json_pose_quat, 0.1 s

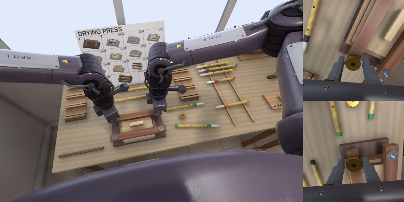R 414 -100 878, -1 0 -100, -100 7 1, 37. L 415 96 879, -1 0 -100, -94 -35 1, 37. Base. Head -12 59. Camera 123 -14 1456, 50 -10 -86, -20 -98 0
{"right": {"position": [0.414, -0.100, 0.878], "rotation": [0.003, 0.682, -0.731, -0.004], "gripper": 0.037}, "left": {"position": [0.415, 0.096, 0.879], "rotation": [0.000, 0.821, -0.571, -0.004], "gripper": 0.037}, "base": [0.000, 0.000, 0.000], "head": [-0.202, 1.030]}

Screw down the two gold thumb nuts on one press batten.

{"right": {"rotation": [0.002, 0.841, -0.541, 0.000]}, "left": {"rotation": [0.000, 0.935, -0.355, 0.000]}, "head": [-0.199, 1.027]}
